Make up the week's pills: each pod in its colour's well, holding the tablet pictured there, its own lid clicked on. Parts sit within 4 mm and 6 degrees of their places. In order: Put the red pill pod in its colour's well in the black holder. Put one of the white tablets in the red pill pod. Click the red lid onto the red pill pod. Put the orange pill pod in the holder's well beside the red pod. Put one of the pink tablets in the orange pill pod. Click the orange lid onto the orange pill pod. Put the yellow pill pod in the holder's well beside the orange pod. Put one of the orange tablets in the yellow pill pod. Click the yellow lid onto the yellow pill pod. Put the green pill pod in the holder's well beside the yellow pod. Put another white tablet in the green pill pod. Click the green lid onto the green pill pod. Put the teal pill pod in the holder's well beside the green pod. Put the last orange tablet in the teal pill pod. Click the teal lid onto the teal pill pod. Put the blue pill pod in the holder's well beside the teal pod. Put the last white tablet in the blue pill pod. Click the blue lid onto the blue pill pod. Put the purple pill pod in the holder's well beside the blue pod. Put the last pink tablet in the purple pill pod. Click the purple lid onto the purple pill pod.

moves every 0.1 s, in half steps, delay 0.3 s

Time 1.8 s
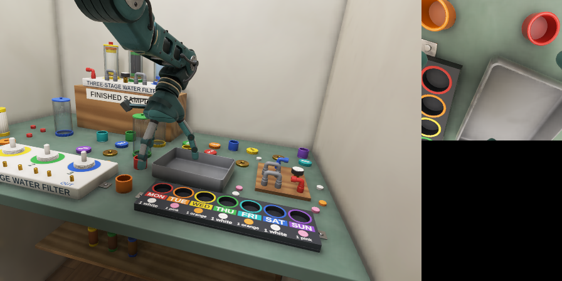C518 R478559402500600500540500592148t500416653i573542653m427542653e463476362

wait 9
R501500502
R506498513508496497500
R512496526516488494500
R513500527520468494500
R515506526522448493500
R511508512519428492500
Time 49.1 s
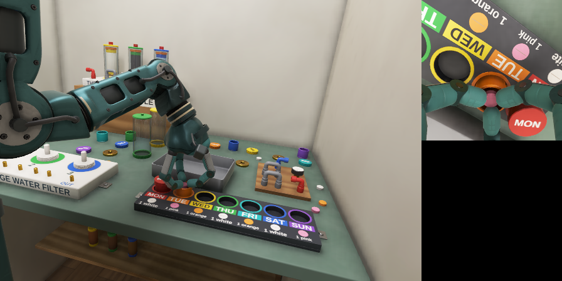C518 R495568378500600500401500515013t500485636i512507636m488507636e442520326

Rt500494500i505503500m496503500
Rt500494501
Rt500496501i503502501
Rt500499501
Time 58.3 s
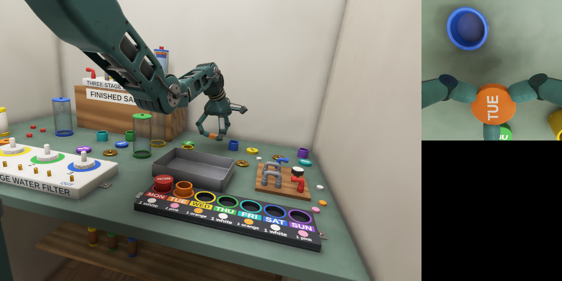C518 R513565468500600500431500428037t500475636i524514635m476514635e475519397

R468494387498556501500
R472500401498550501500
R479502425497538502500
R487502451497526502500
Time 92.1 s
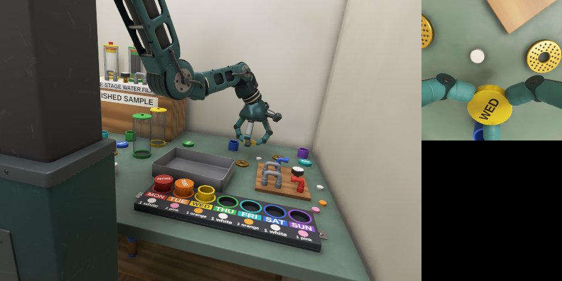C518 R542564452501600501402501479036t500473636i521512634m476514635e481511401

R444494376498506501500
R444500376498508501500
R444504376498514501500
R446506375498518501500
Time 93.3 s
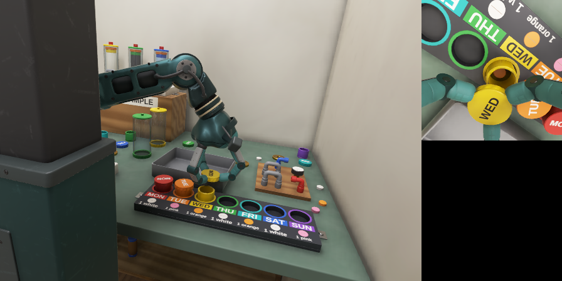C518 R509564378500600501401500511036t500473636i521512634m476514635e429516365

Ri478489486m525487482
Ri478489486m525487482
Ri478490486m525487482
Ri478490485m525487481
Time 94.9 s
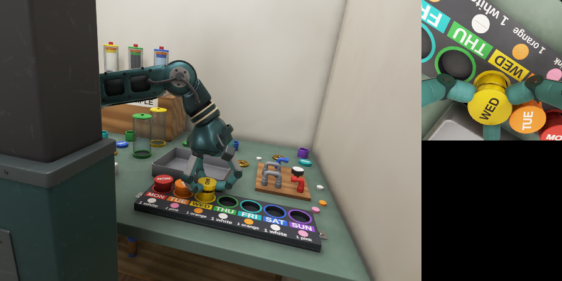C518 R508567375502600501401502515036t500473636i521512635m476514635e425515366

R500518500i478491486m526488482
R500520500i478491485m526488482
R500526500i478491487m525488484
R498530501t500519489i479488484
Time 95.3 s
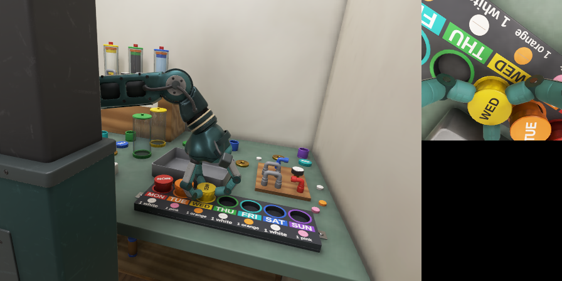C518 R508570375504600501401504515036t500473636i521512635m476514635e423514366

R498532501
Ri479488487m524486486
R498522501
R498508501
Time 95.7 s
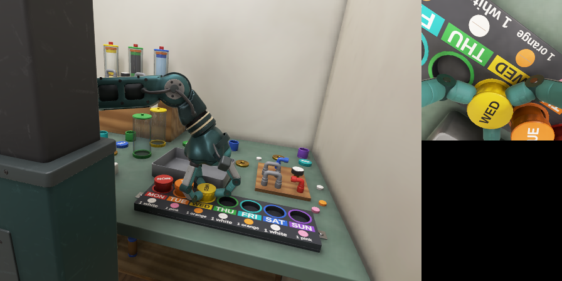C518 R508571375506600501401506515036t500474634i521512632m476514633e423514366

R498496501
R498490501
R497486499
R499484498
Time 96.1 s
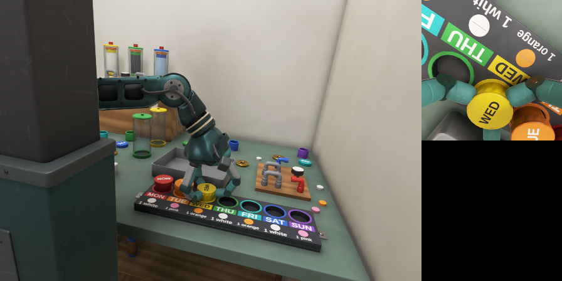C518 R508571375506600502401505515036t500473634i521512632m476514633e423514366

R497490499i479488485m524486483
hold
hold
R503506501
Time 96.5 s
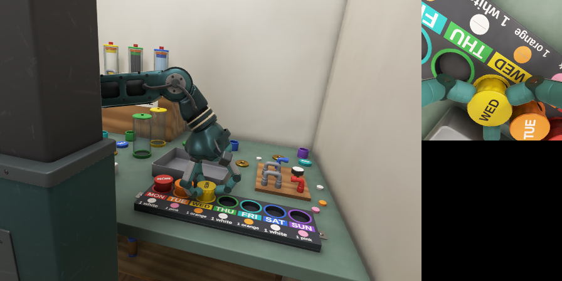C518 R508569375504600501401504515036t500473635i521512634m476514635e423514366

R501512502t500515492i484491490m520489488
R498512501t500505498i494496497m508496497
R498508501t500499500i499500500m501500500
R500504500i501500500m499500500
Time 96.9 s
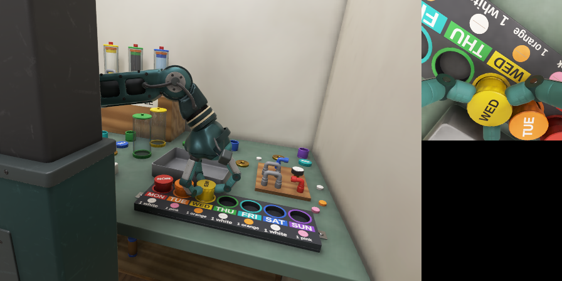C518 R508569375504600501401504515036t500473636i521512633m476514635e423514366

Rt500499499m499500499
Rt500498499i501501499m499501500
R500498500t500496501i504502502m497502504
R501484502t500496502i506504503m496502505
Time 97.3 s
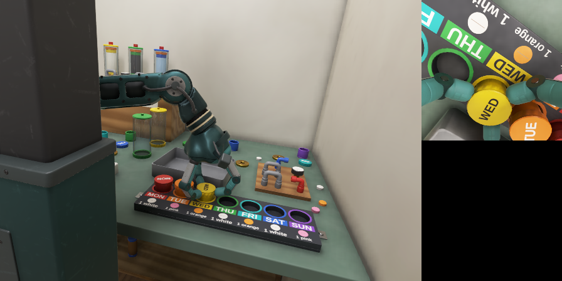C518 R508570375504600501401504515040t500471636i522513634m474515636e423514366

R500466507501498502500t500500501i504502502m499501501
R492446524502492506500m502499498
R481432547504484509500t500502499
R466436575506472513500
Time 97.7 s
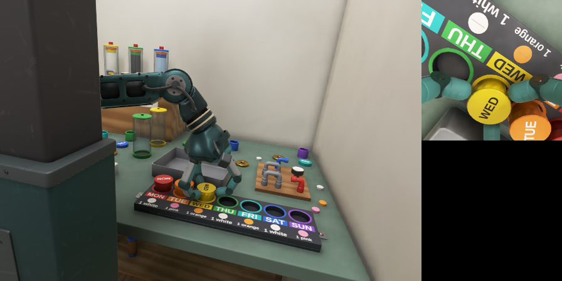C518 R508569376504600501401504515047t500467637i525515636m471517639e423514366

R453446599506464516500
R447454612503458515500
R447460615502458513500
R445466616501464509500
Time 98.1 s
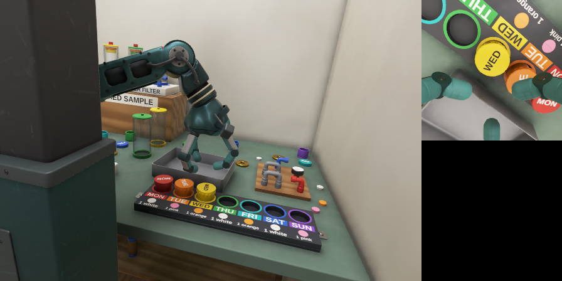C518 R504556385498600504400498503046t500469637i527516636m472516637e427515361

R442466618502470503500
R437466614504476499500
R429464610509484499500
R423466604513492498500
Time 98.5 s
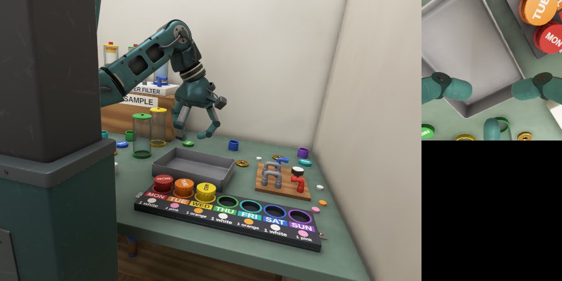C518 R492547409489599502404490474046t500469636i527516636m473516637e444519358

R417470599513496498500
R408476593513498498500
R402482587513500498500
R396494582512500499500
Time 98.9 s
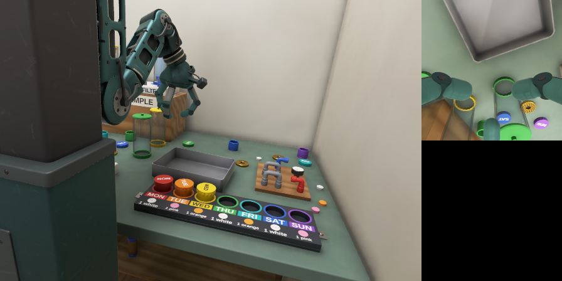C518 R477540433491599506408494461046t500469636i527516636m473516637e455520370

R394510575510502501500
R399532572506506498500
R410554570505508497500
R436578562502512496500
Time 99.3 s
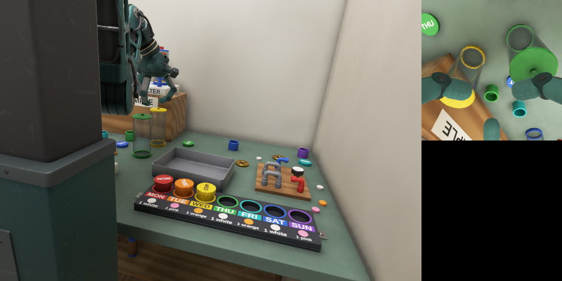C518 R456536452493599515408499460046t500469636i527516636m473516637e453519385

R462598552499514498500
R485598532497512499500
R498584516498508501500
R502562503
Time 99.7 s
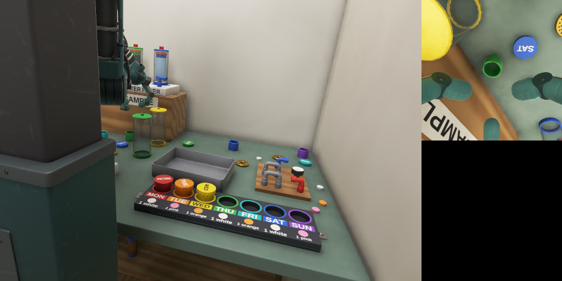C518 R436547467497598519406503466046t500469636i527516636m473516637e445517394

R502540499
R501520497
hold
hold
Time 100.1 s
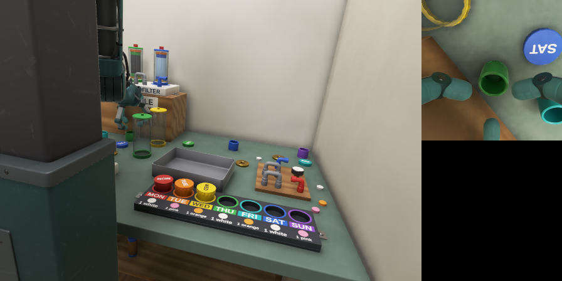C518 R434565472498599517404503472046t500469636i527516636m473516637e444516396

hold
R504510502
R502520503
R501524502
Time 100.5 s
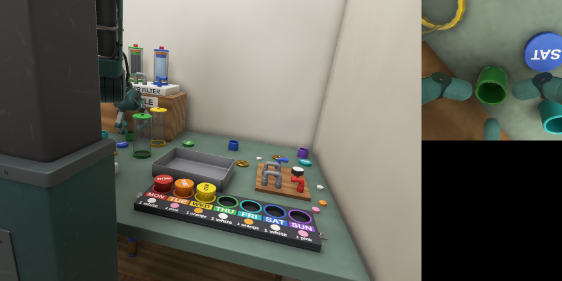C518 R434567471498598517404503472046t500469636i527516636m473516637e445516396

R501522502t500501500i498499500m503498500
R500516500t500503500i496498500m505497500
R500510500
Rt500503500i496498500m505497500
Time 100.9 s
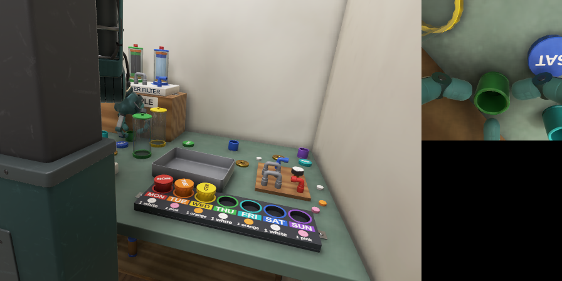C518 R434571472498598517404503472046t500469636i527516636m473516637e445516396

Rt500505500i496498500m505497500
R500498500i496498500m505497500
R500492500t500501499i497498498m504498498
R500478500t500506495i490494493m511494492
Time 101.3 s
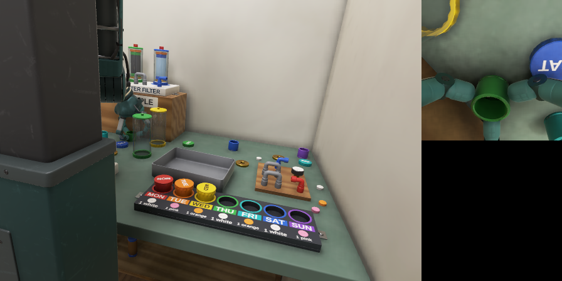C518 R434573472498598517404503472037t500472636i523513636m478513637e445516396

R500462500t500512492i483490487m517490486
R499438496502496503500t500513492i482490487m518490486
R501412487504492507500m517490489
R512396471504488509500
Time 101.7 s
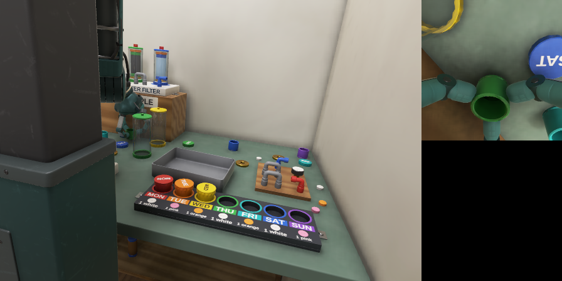C518 R434570472498598517404503472033t500474636i522513636m480512636e445516396

R524388457506484513500
R547398445506484513500
R570414436504486509500
R592440432499492506500
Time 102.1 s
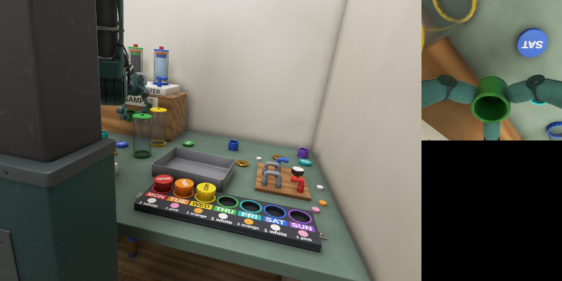C518 R436550468491598520406498466032t500474635i522512636m480511635e446517393

R604464433497500502500
R612486433493508500500
R610502431492514498500
R606514425490520499500
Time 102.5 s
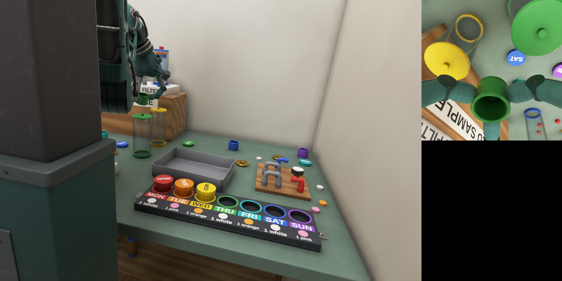C518 R452534454483596522409493458032t500474635i522512636m480511635e453519385

R600524416488524501500
R593530409488528501500
R584534403491532501500
R575536397493538500500
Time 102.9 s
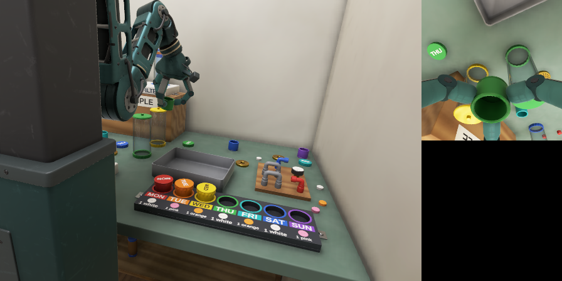C518 R475535438485597518405491469032t500474635i522512636m480511635e456520376

R569536391493540500500
R563536389495542496500
R558536385496546493500
R558536385496548491500
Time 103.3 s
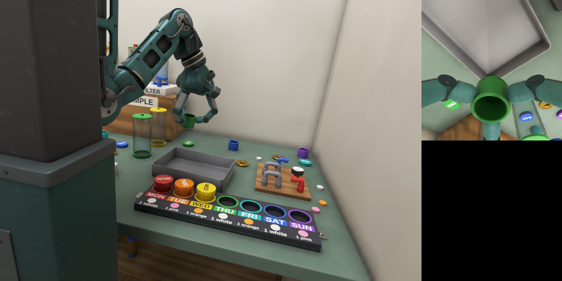C518 R493541417487598516401488494032t500474635i522512636m480511635e451520365

R560538388497550488500
R563546396497548485500
R563552407494542484500i482489487m516491490
R553556428494532487500
